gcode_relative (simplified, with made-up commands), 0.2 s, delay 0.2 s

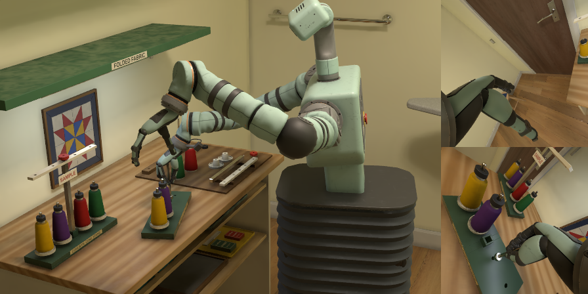R 537 13 106, -7 -2 -100, 90 44 -7, 0, tips 13 33 104, 18 43 105, 3 45 105. L 409 522 394, 0 0 -100, -71 -71 0, 81, tips 13 10 103, 18 -89 104, 3 -90 105. Base. Camera -64 1917 948, 21 -92 -34, -98 -21 -3

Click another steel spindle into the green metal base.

T1 G91 G1 X-3.2 Y0.5 Z-4.7 A0.3 B-0.3 C0.0 S0.0
T1 M100 (thumb) -0.9 0.7 0.1
T1 M100 (middle) 0.6 -1.7 -0.7
